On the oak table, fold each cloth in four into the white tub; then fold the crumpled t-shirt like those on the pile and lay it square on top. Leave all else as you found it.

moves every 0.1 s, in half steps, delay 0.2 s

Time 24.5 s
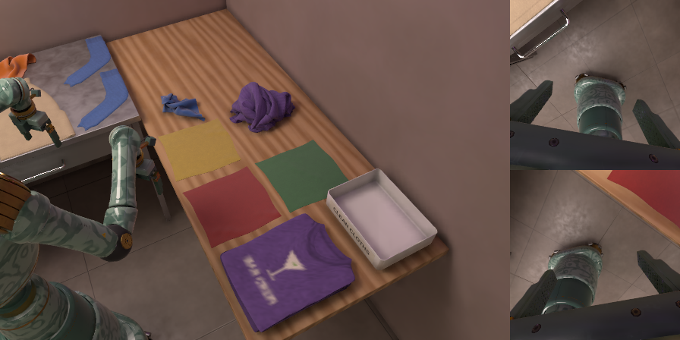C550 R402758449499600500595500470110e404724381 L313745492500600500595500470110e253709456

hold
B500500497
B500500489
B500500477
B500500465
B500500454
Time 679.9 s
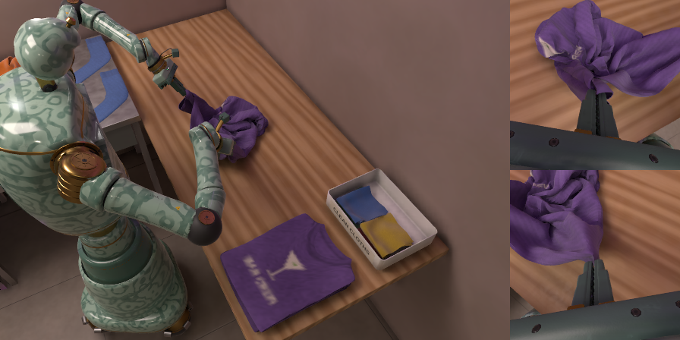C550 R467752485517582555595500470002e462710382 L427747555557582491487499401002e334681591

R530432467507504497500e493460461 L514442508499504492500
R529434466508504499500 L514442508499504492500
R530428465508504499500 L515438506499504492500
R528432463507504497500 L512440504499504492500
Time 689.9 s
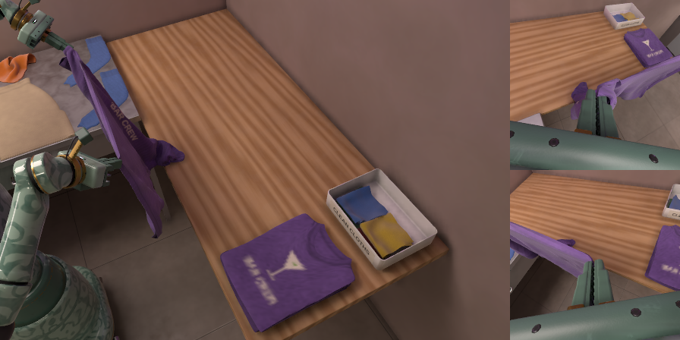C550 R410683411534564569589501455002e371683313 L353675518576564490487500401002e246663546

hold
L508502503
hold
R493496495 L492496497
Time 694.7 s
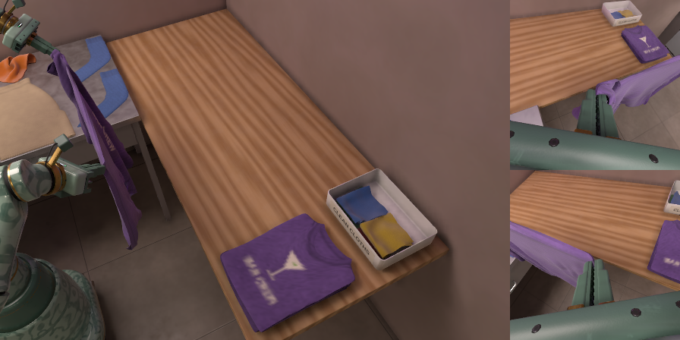C550 R403683407534564569589501455002e364683310 L347675515576564490487500401002e240663542

hold
hold
hold
hold
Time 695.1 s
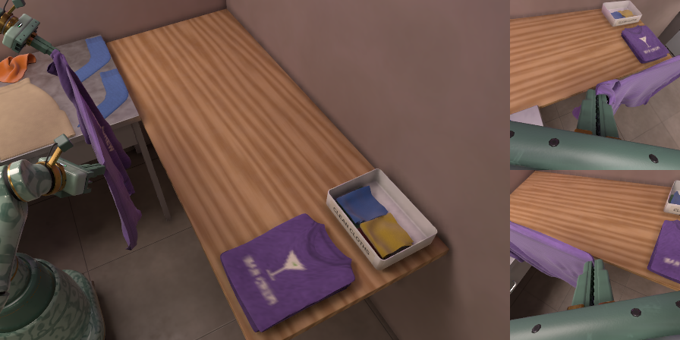C550 R403683407534564569589501455002e364683310 L347675515576564490487500401002e240663542

hold
hold
hold
R503534500496502502500 L504534505500498503500
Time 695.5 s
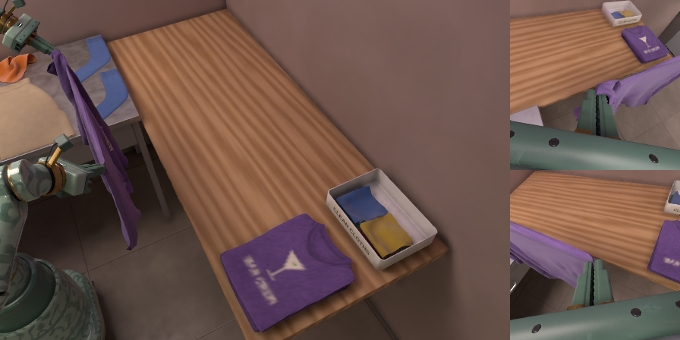C550 R403683407534564569589501455002e364683310 L347675515576564490487500401002e240663542

R506566502493506503500 L509570509500496507500
R509582504492508504500 L511588508500494510500
R509582504492508504500 L511586508501494508500
R508584503492508504500 L510586507501494508500
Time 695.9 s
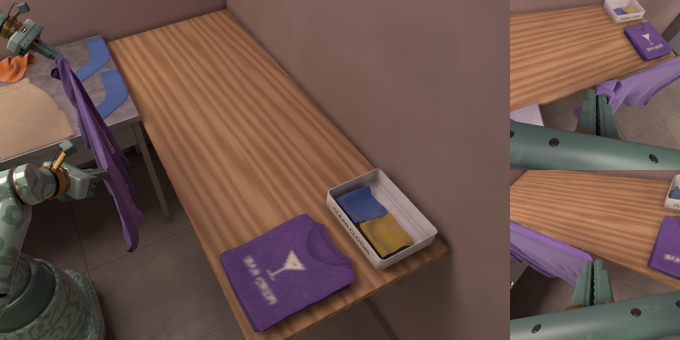C550 R404690408535566567589501453002e364685309 L348682516574566491488500401002e241664543

R506582502492508504500 L509586509501494508500
R508582503491506506500 L509586509500494510500e517510504
R508582503491506506500 L509584509500494510500e522510503
R508584503492508504500 L510586510501494508500e522508503
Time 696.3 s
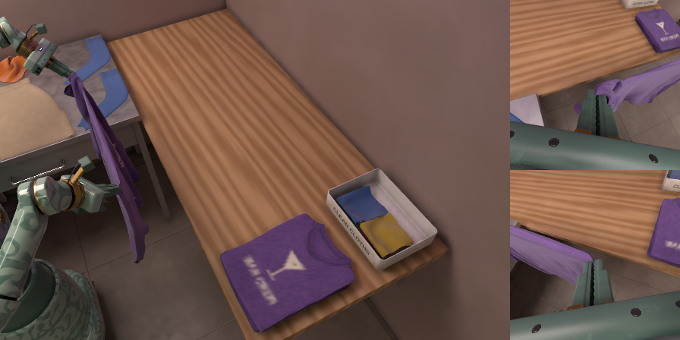C550 R406705409536570562586501449002e364689309 L350698517571570494492500400002e244668544

R508582503492508504500 L509586509501494508500e527516504
R506582502492508504500 L509586509500494510500e532516503
R507582500490508503500 L509586509500494510500
R509582501490508503500 L509586509501494508500
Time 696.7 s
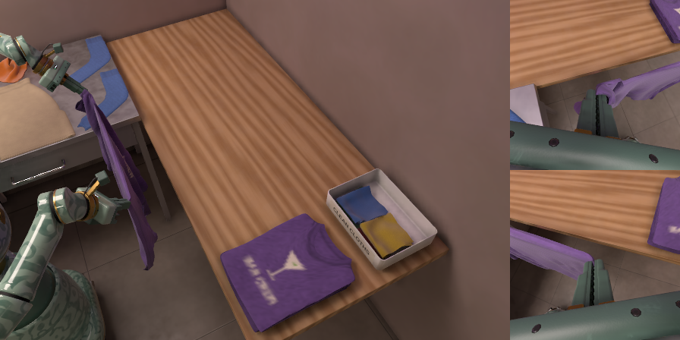C550 R407722409535575557584501446002e365693311 L353716519566575497496500400002e249670545

R509582501491508506500 L509586509501494508500
R506582502491508506500 L509584509501494508500
R506578502492508504500 L507580507501494508500
R503548500 L504550505501496506500
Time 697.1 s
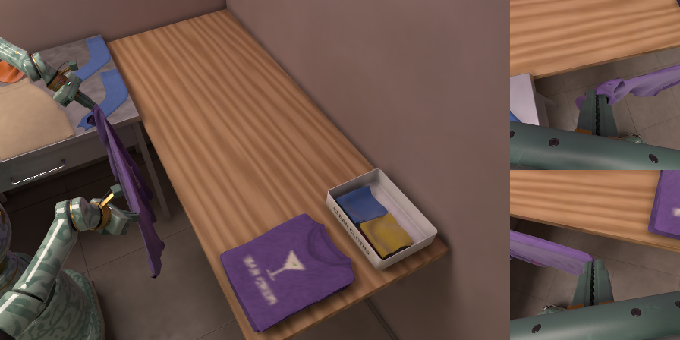C550 R409739410535579550581501442002e367699314 L355733520561579499500499400002e256674546

R498518499 L499520502
R497502498
R498500499498500499500
hold
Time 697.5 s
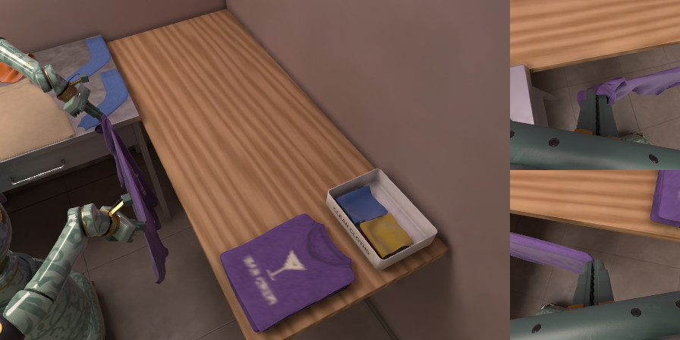C550 R410751411535582546579501438002e368703317 L357746521557582501503500400002e261678545

hold
R500500497
B501500500
B503500500
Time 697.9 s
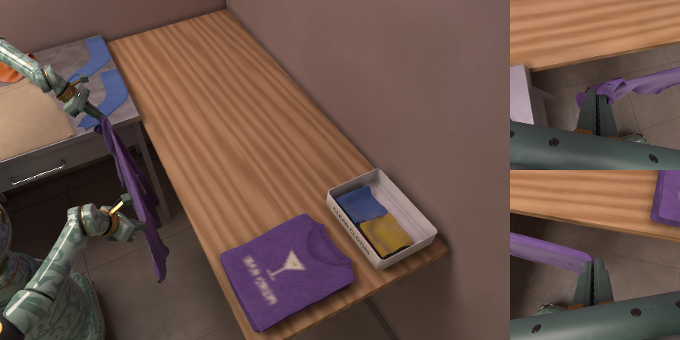C550 R410752411535582545579500439002e368703317 L357747521557582501503500400002e261678545

B506499500
B508499500
L499502502 B509499500
R500500497 B511499500
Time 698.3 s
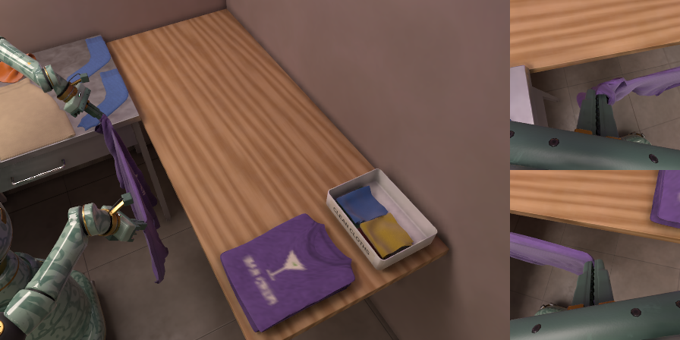C550 R411751411535582546579500439002e369703317 L358746522557582501503500400002e262678546

B513499500
B514499500
B516498500
B517498500
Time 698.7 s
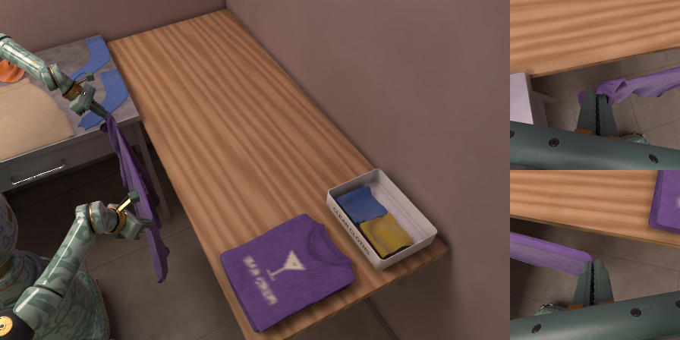C550 R414751413535582546579500439002e373703319 L361746523557582501503500400002e267678548

B519498499
B520498499
B522498500
B523498500
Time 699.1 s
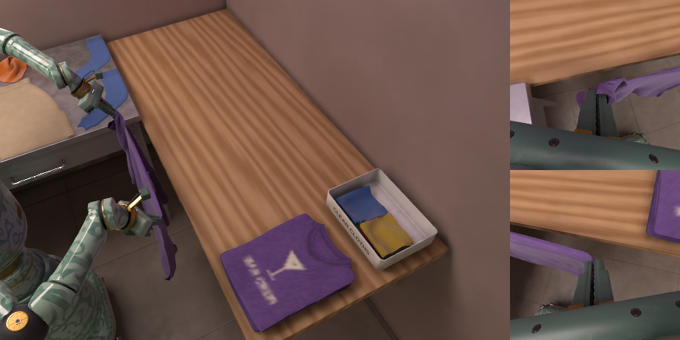C550 R422752415535582545579500439002e380703322 L369747526557582501503500400002e273678550

B525497500
B526497500
B526498500
B527498499
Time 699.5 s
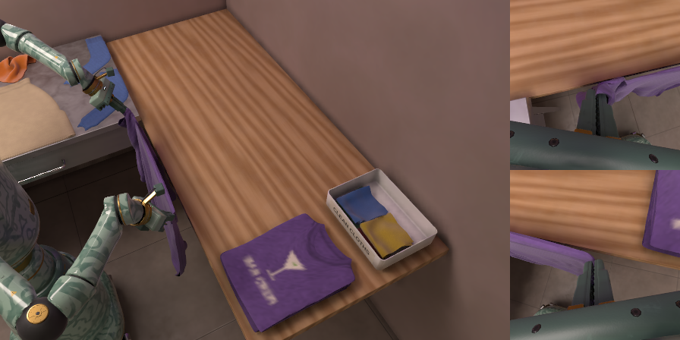C550 R430752418535582545579500438002e389703325 L377747529557582501503500400002e283678554

B528497500
B529497500
B530497500
B530497499
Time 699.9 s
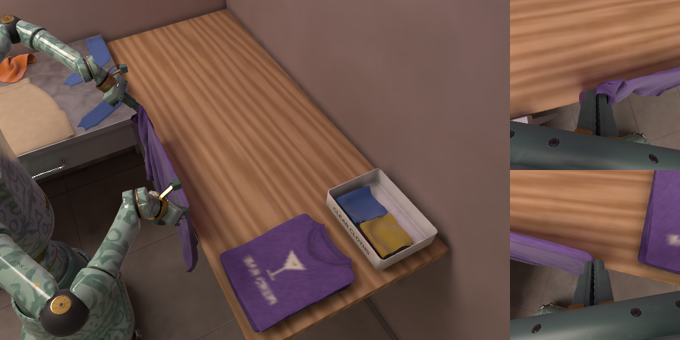C550 R442751423535582545579500438002e400703329 L389747534557582501503500400002e293678558

B531497500
B531497500
B531497500
B531497499
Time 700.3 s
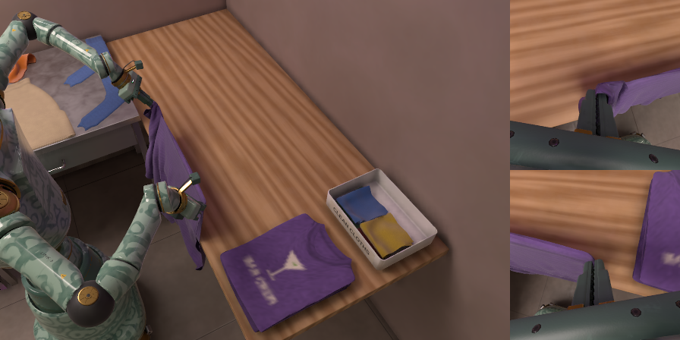C550 R454752428535582545579500438002e412703334 L401747538557582501502500400002e305678563

B531497499
B531496500
B531496500
B530497500
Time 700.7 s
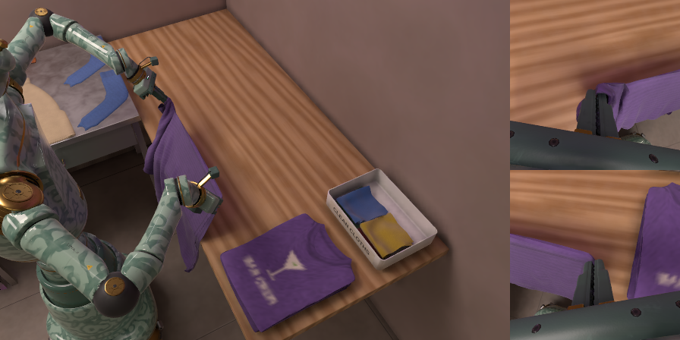C550 R466752432535582545579500438002e424703339 L413747543557582501502500400002e318678568

B530498500
L496500502 B529497500
B529497499
B527497499
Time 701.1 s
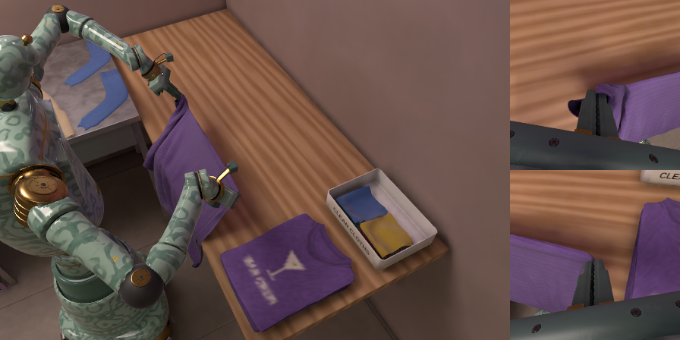C550 R478752437535582545579501438002e436703344 L425747548557582501502500400002e330678573

B527497500
B526497500
B525498500
B523498500
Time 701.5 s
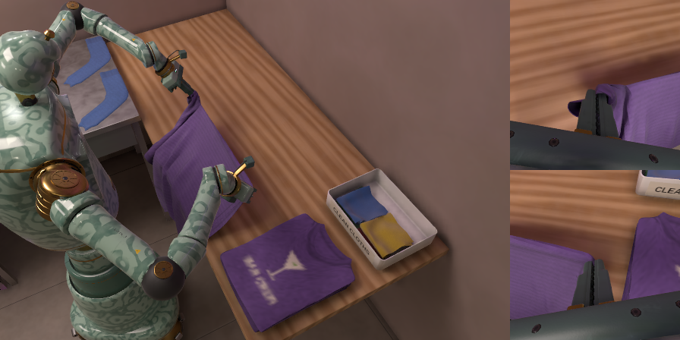C550 R489752441535582545579501438002e447703348 L436746552557582501502500400002e341678577

B522498500
B521498499
B520498499
B518498500
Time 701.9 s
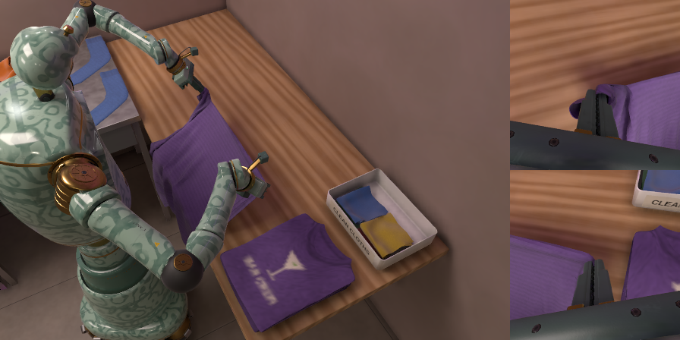C550 R498752445535582545579500438002e456703351 L446747556557582501502500400002e350678581

B516498500
B515499500
B513499500
B511499500
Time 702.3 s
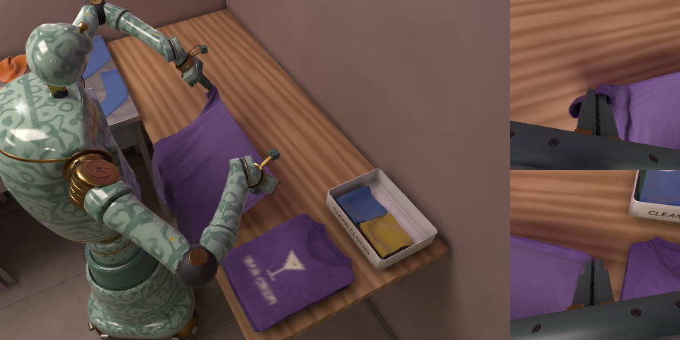C550 R506752448535582545579500438002e463703354 L453747558557582501502500400002e358678583

B510499500
B508499500
B506499500
B504500500
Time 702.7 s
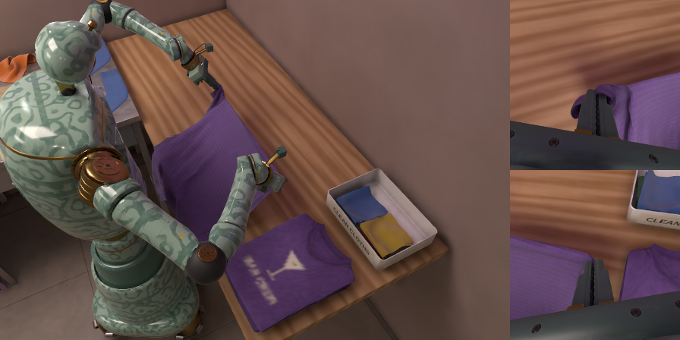C550 R510752449535582545579500438002e468703356 L457747560557582501502500400002e363678585

B503500500
hold
hold
hold
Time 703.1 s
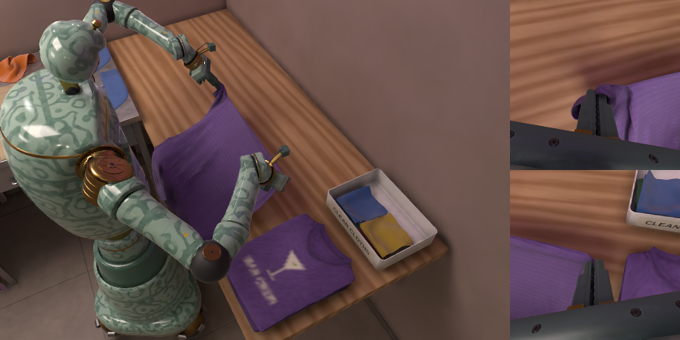C550 R512752450535582545579501438002e470703357 L460747561557582501502500400002e364678586

hold
hold
R500500500500500500500 L500500500500500500500
hold
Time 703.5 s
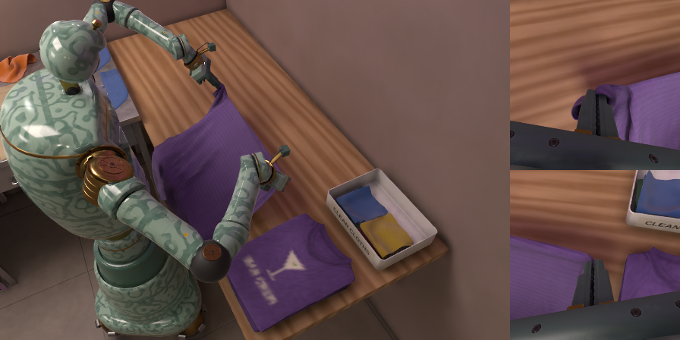C550 R512751450535582545579500438002e470703357 L460746561557582501502500400002e365678586

hold
L497500500
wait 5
R516498511500506500500 L521502515501496498500
R534496524500512500500 L545504529502492494500
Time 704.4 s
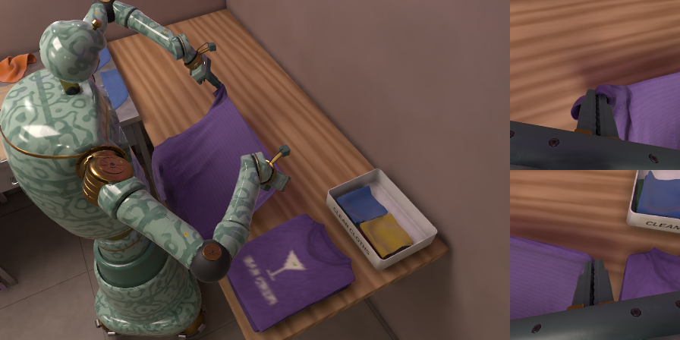C550 R512751450535582546579501438002e470703357 L460746561557582501502500400002e365678586

R547496531497516500500 L558506539500488493500
R549496532498516499500 L557504540501488491500
R544494531498516499500 L556502539503490492500
R543494530498516499500 L557502537503490492500
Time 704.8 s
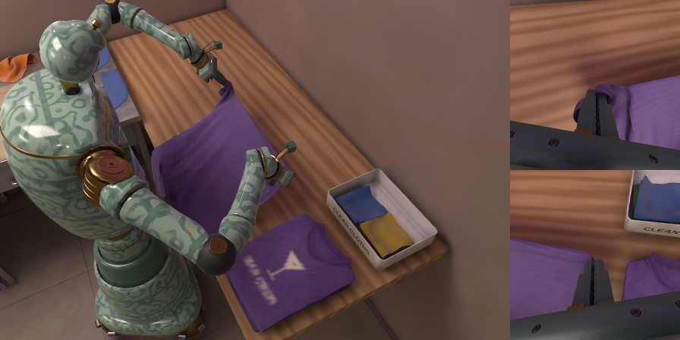C550 R518751455537582543575501433002e473704363 L468747566559580503506499400002e370679585

R544496531498516499500 L557504537503488492500e544508487
R544496531500516500500 L556506539503488492500e545508485
R545496529500516500500 L556504539503490492500e543510484
R540494526498514499500 L552502537502490494500e541512483
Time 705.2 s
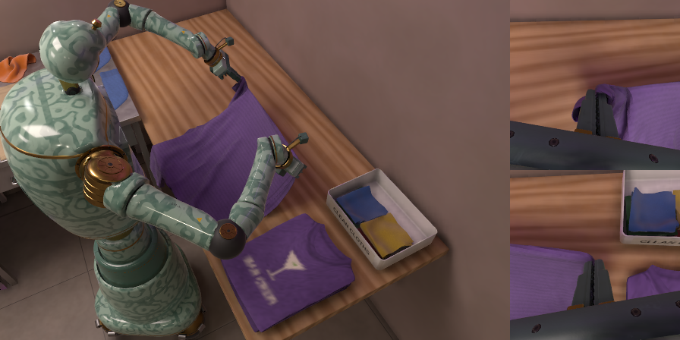C550 R528750462541583538567500426002e478706373 L480748573563577508513500401002e379681583

R525496517498510499500 L533502523501492496500e528508488
hold
hold
hold
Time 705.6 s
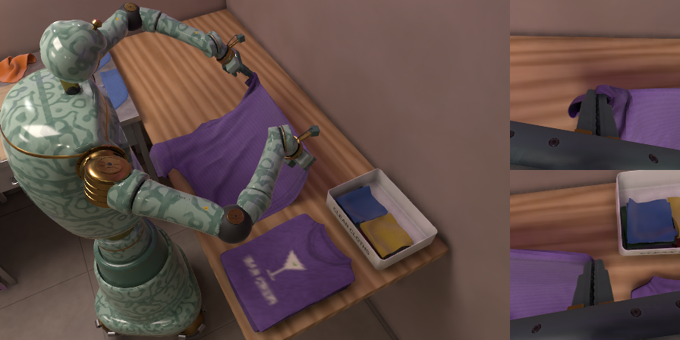C550 R536750467544583533560500420002e481706383 L490749580565575513520500402002e387682579

hold
R501506498 L499506502e498516503
R501516498e500524500 L499518502e494540508
R500532497e502544501 L498534503e492564511
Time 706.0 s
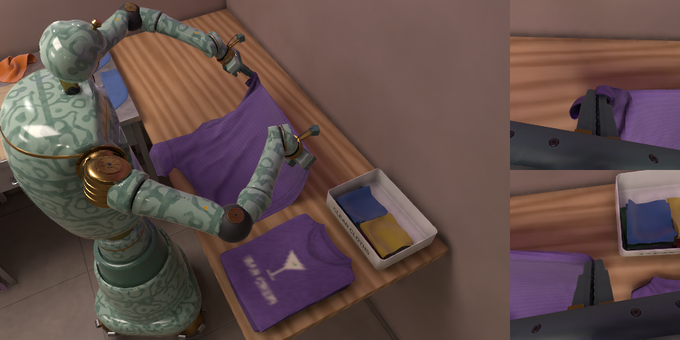C550 R536750467545583533560500420002e481706383 L490748580566574513520500402002e387682579

R500546500e503558500 L498548503e491580513
R501556498e503566500 L499558502e494590513
R500552500500500500500e504562501 L499554502500500500500e495582511
R500550497e506558499 L499550502e496574509
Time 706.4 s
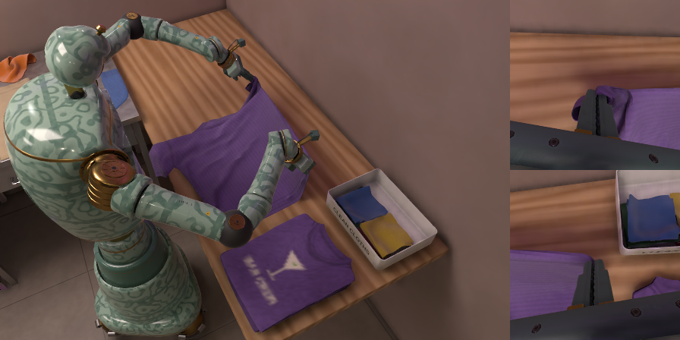C550 R536756467545583533560500420002e481714383 L491755580565575513520500402002e385694581

R500542497e506552499 L497544500e498568510
R498540499e506550499 L497542500e498564510
R498540499e507548500 L499538502e499560509
R500538497e508548499 L499538502e499558509
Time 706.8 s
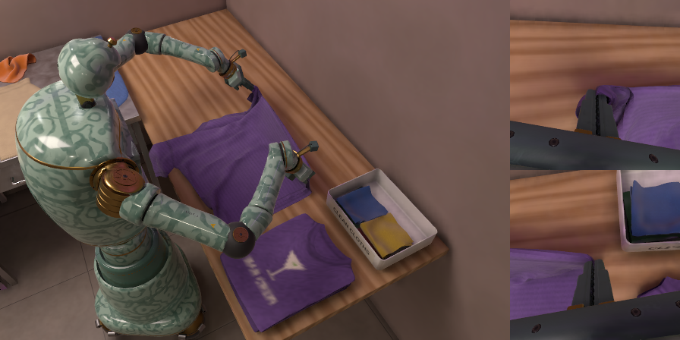C550 R536767467544583534560500420002e482727383 L491766580565575513520499402002e385710584

R501536498e508548499 L497538500e499560509
R500536497e508548499 L497538500e499564509
R500536497e508550499 L500534500e500566507
R498530499e510548500 L498528499e499566509
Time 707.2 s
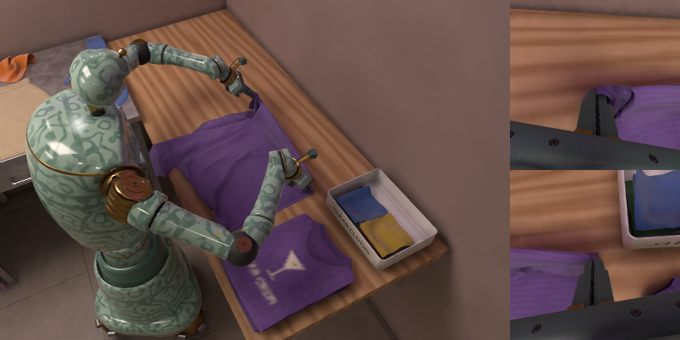C550 R536775467544583534560500420002e484737382 L491774580565575513520499402002e384723586

Re509536501 L497514500e498554506
Le497530500
L499496502
hold
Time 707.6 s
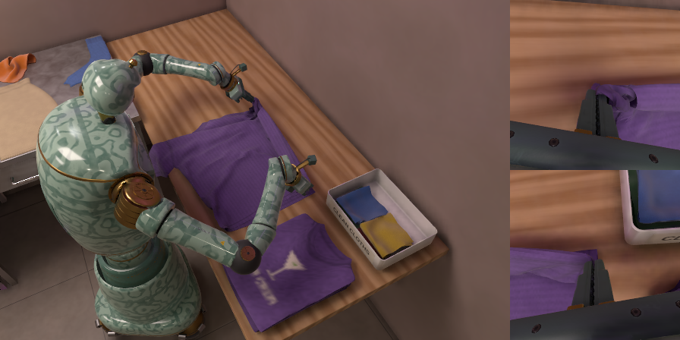C550 R536782467544583534560500420002e486747382 L490780580565575513520499402002e383736587

hold
hold
hold
R513506509500504500500 L516504511502496497500
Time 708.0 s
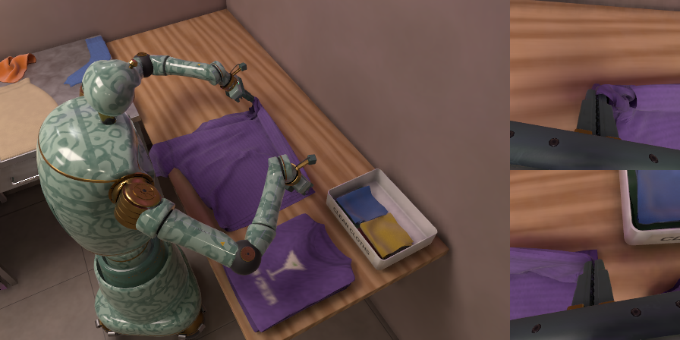C550 R536781467545583534560500420002e486746382 L490780580565575513520500402002e383737587

R529512521500508500500 L536510525503492495500
R537516528499510502500 L545514534503490495500
R537516528497508500500 L545512534502490494500
R535514527498508499500 L545510534502492494500
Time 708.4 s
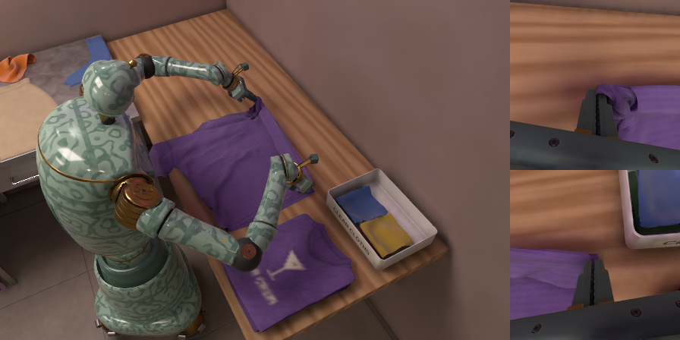C550 R539782469545583533558501418002e486747386 L494781582566573515522500402002e386738586

R535514527500508500500 L545512534503492495500
R535516527499510502500 L545512534503490495500
R538514526497510500500 L545512534502490494500
R538514526498508499500 L546510535502490494500
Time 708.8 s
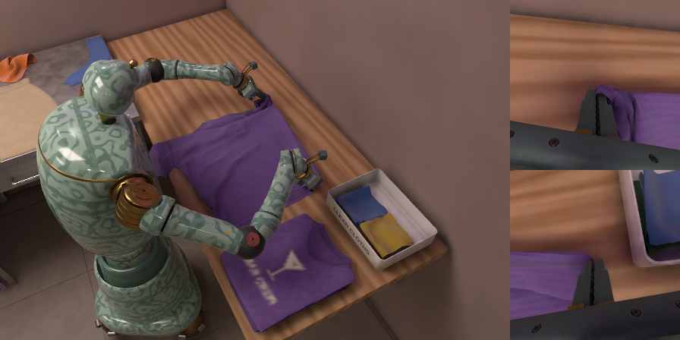C550 R546785475546584529553500415002e488748396 L504784589568571519527500404002e394740582

R535514527500508500500 L546510535503490495500
R536514525500510500500 L546510532503490495500
R534512524497510500500 L541510531503490495500
R521510515 L526504523
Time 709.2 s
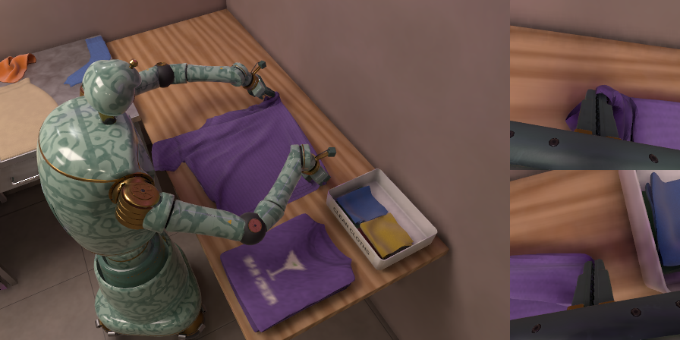C550 R554788481547585526548500412002e489748407 L514787596569569524533500406002e404742575

hold
R500500497 L500496503501498498500
hold
hold
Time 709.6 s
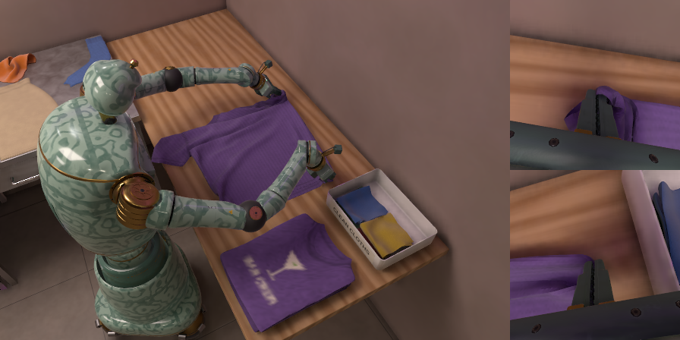C550 R559790485547585523545500411002e489746415 L519788600569567527537500407002e411742570

hold
hold
hold
hold
hold
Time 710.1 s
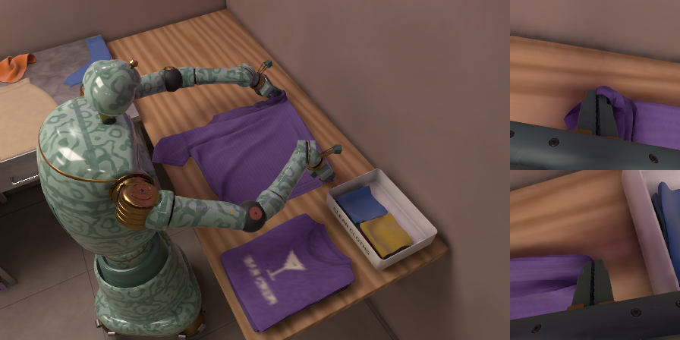C550 R559790485547585523545500411002e489746415 L519788600569567528537500407002e411742570

hold
L499498502500500500528
hold
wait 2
L497494498502502501507
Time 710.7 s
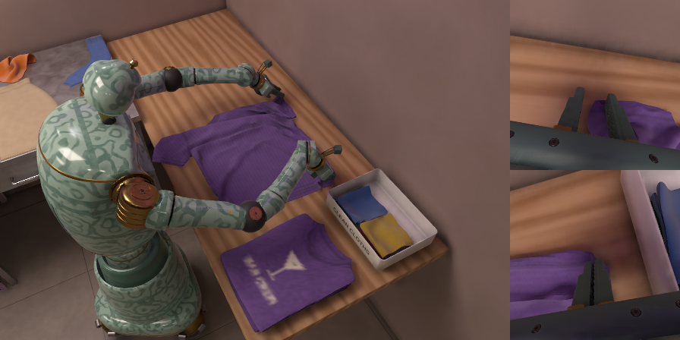C550 R559790485548585523544499410002e489746415 L519788601569567528537500407030e411742570

L488482496504508505500
L477468498504516508506
L471462499505520511500
L471460499505520513507
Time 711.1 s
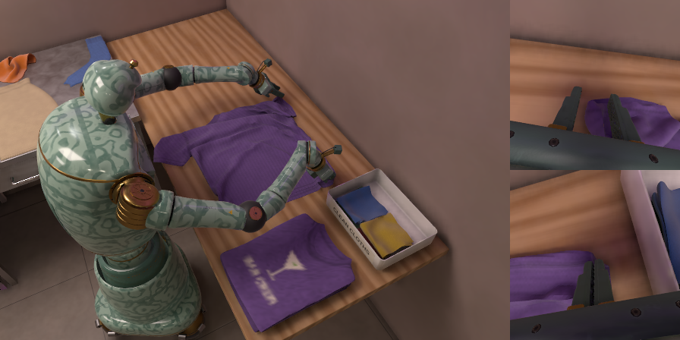C550 R559790485548585523544499410002e489747415 L518786600568568526533503406043e410741571

L474460499505520513500e481470523
L470464498506522512500
L452474496507526515500
L435482491507530515500
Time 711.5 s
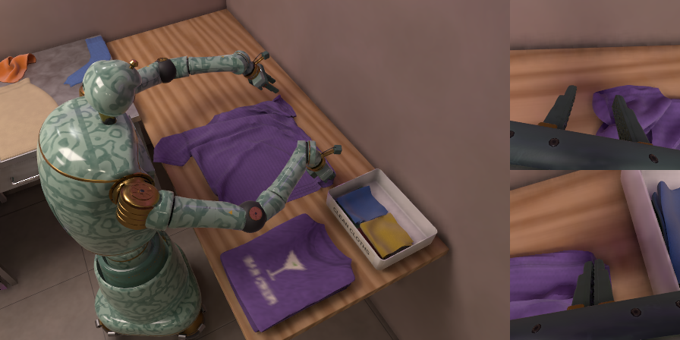C550 R559790485548585523544499410002e489747415 L513779600566572520521508402050e405736576

L426488490507530515500
L426490490509532516503
L428490488509532516500
L428490488509532516500
